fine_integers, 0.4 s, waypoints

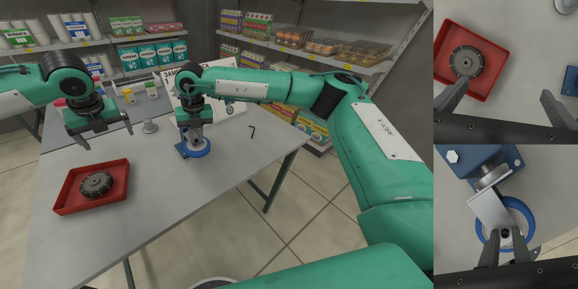R 575 -33 995, -1 1 -100, 1 -100 -1, 19. L 567 227 1050, 23 10 -97, 39 -92 0, 110. Base. Camera 137 -16 1374, 71 -15 -69, -20 -98 0
57491,-3292,99451,-31312,-124,140,1875,56718,22748,104993,-30030,-6119,-3842,10962,0,0,0

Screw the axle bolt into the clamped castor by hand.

57431,-3233,99417,-31080,-4016,105,0,56682,22704,104999,-29944,-6093,-3951,10962,11,-13,-6
